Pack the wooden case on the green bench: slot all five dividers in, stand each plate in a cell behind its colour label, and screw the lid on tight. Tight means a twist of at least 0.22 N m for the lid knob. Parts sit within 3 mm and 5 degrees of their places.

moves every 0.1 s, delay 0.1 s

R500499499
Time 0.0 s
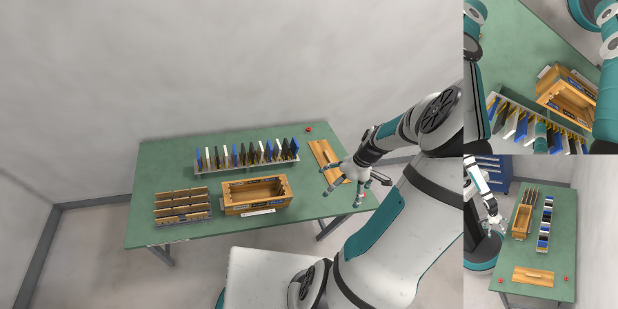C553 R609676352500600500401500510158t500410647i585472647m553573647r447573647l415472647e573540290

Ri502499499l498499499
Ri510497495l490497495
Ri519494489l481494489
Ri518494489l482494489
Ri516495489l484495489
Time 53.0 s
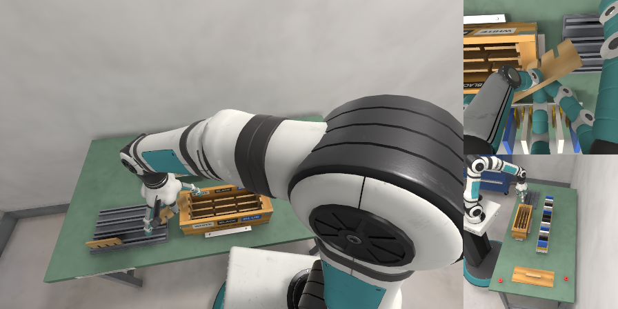C553 R457650317499600500428500569003t500490646i589471645m506507647r494507647l410471645e529535270

R545501515501476500500
R545500514501476499500
R545500514500476499500
R545500514500476499500
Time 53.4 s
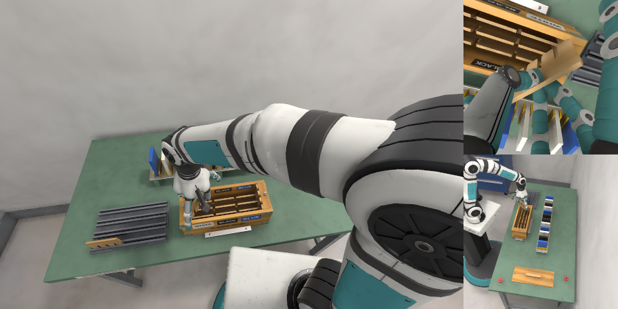C553 R477651324499600500408499539003t500490646i589471645m506507647r494507647l410471645e539532267

R545500515501476499500
R545500515501475500500
R544502514500475500500
R542505513500478499500
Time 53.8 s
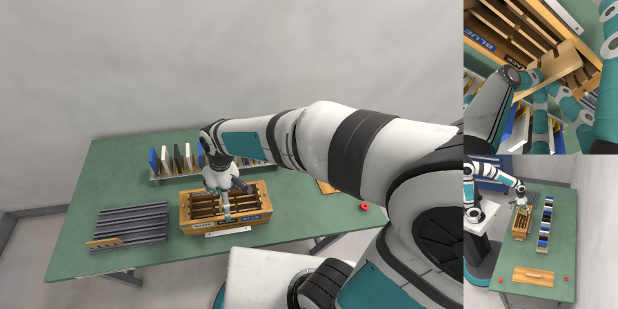C553 R496651331499600500400499502003t500490646i589471645m506507647r494507647l410471645e546531263

R529510509501485499500
R514514505501492499500
R505510501
hold
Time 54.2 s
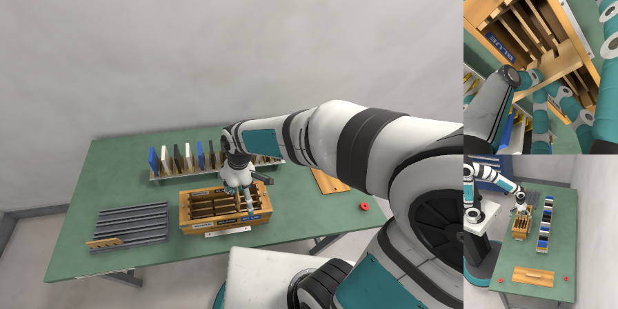C553 R506656334500600500401500483003t500490646i589471645m506507647r494507647l410471645e547531264

hold
hold
R500500501497500499500
R500500503494500499500t500514491m491490492r510488490
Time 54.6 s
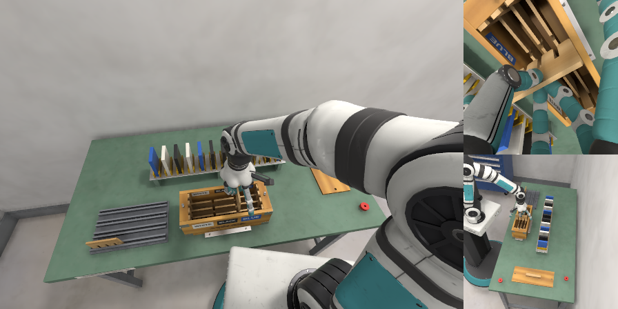C553 R506656334500600500401500483003t500490646i589471645m506507647r494507647l410471645e547531265

R500500505493499499500
R500501504494499499500
R500503502496500499500
R501505500
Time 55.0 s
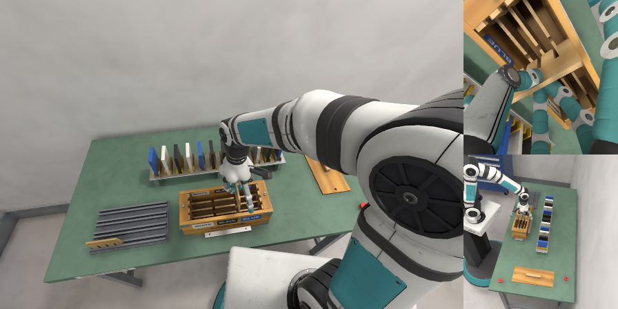C553 R506657336502600491402500482003t500491646i589471645m506507647r494507647l410471645e544532271

R501505500
R501505500501500500500
R501505498504500501500
R501506495507500502500
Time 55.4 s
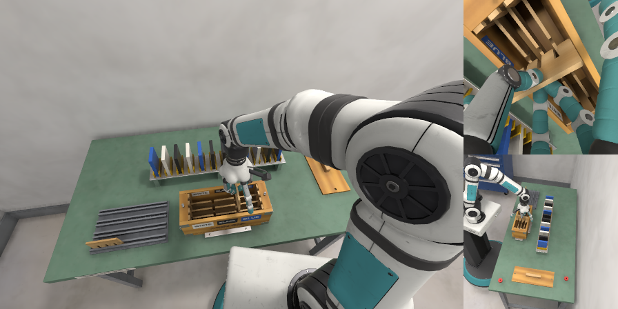C553 R506660336502600490402501482003t500491646i589471645m506507647r494507647l410471645e543533273

R502505494508500502500
R502504495507500501500
R501501497
R500500498502500500500
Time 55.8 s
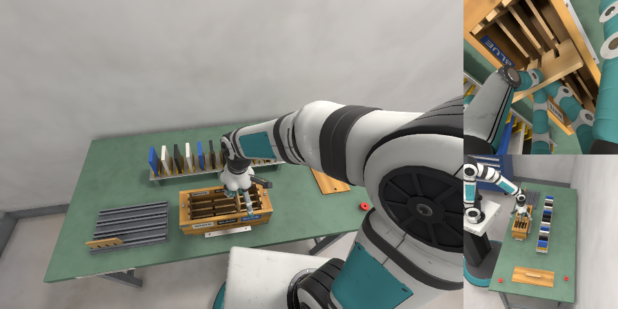C553 R506662334500600501402500482003t500491646i589471645m506507647r494507647l410471645e544532269

hold
hold
R502506499
R502513499501500501500
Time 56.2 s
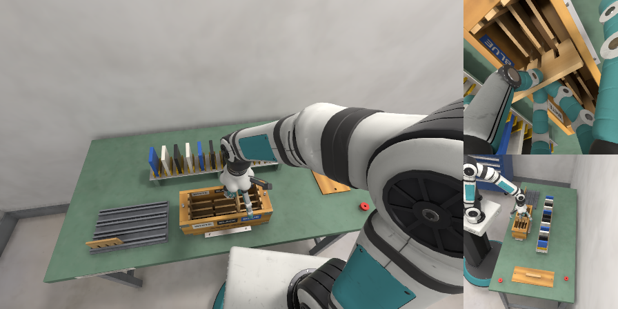C553 R506662334500600502402501482003t500491646i589471645m506507647r494507647l410471645e545531268

R501518499
R501520499
R501522499
R501522500
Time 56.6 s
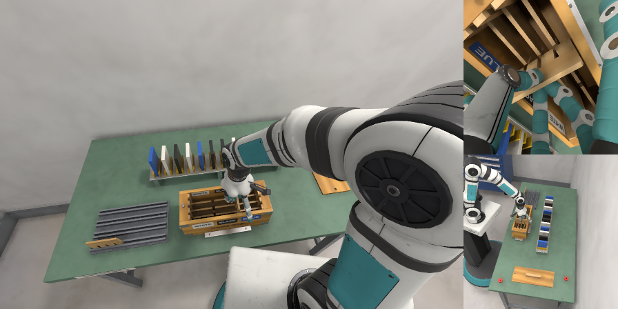C553 R506671334500600502402500482003t500491646i589471645m506507647r494507647l410471645e542533273

R501522500
R501521499
R501519499
R501515499
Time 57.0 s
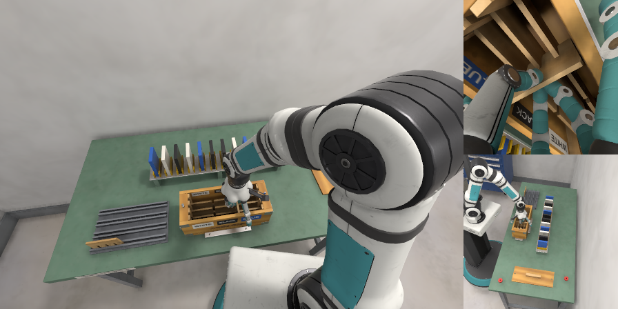C553 R506681334500600502402500482003t500491646i589471645m506507647r494507647l410471645e537535280

R501508499
R501503499m491492493r510489491
hold
hold
R501501499t500507496m495496497r505494496
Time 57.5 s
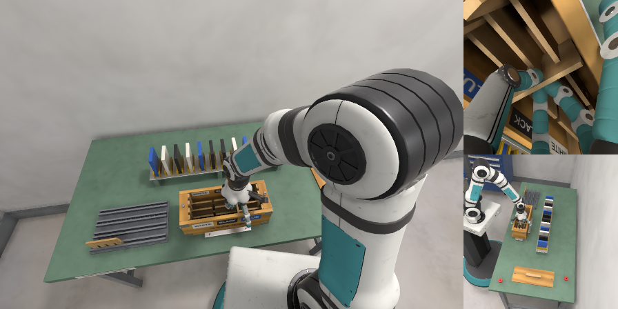C553 R506683334499600503402500482003t500490646i589471645m506507646r494507646l410471645e536537283

R501499499t500499500m500499500r500499500
Rm501500500r499500500
Rm500501500r500501500
Rt500500499m500501499r500501499
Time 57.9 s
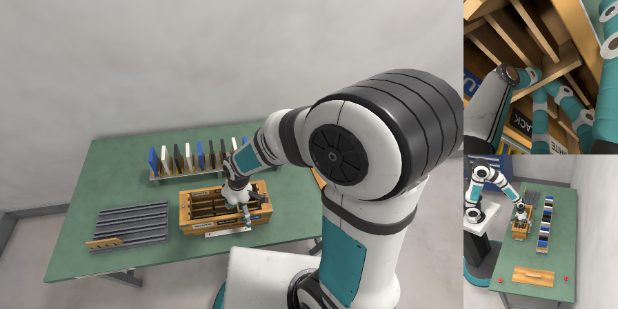C553 R506683334499600503402500482005t500488647i589471645m507507647r494507647l410471645e536536283

Rm500501499r499501499
Rt500496500i502499499m503504500r497504500l498500499
Rt500494500i512496493m502504500r497505500l489496494
Rt500494500i515495491m502504500l484495491
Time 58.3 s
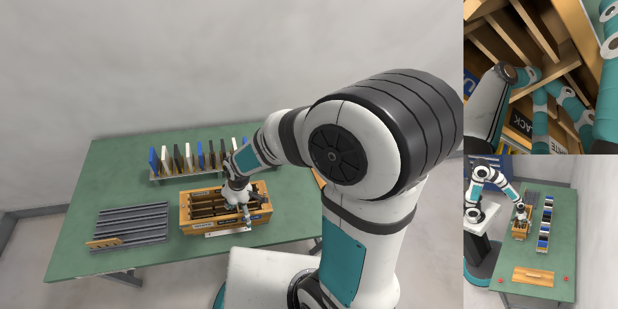C553 R506683334500600502402500482010t500486646i590471645m508510646r492510646l410471644e536536283

Rt500495500i514495491
R501497500t500499500i512496491l488496491
R501489499t500502500i509497492l492497493
R500478499i507498494l493498494
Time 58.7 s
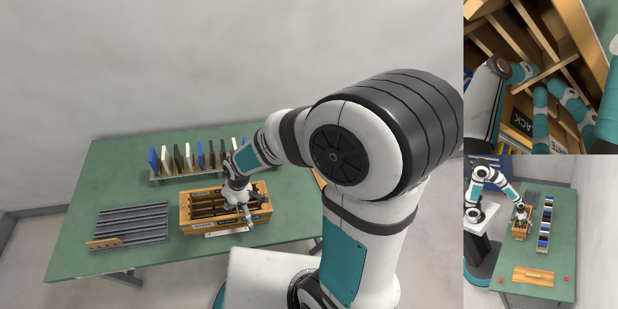C553 R506683334500600502402500482018t500481646i605466636m510513646r490513646l394466636e536536283

R497464498500501500500
R490455496500504500500t500499500m501502500r499501500
R475463492500510500500
R460478488499515500500
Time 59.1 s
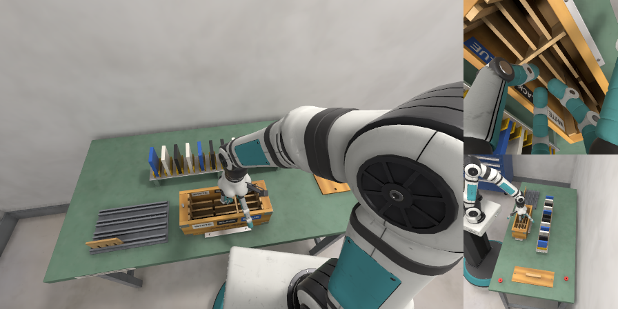C553 R504669333500600503401500485017t500483646i612463629m510513646r490513646l387464629e542533272

R451491486499519501500r500501500
R449497485499520501500
R449499484499520501500
R448500484499520501500
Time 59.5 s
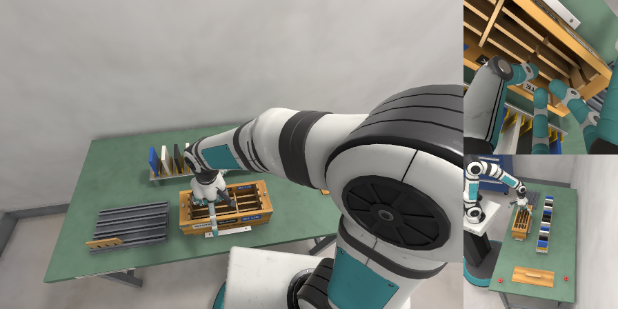C553 R481663327500600502401500515020t500482646i612463629m511515646r490514646l387464629e537533271

R448500484499521501500
R448500485500521502500
R449500485500520502500
R449500485499520501500
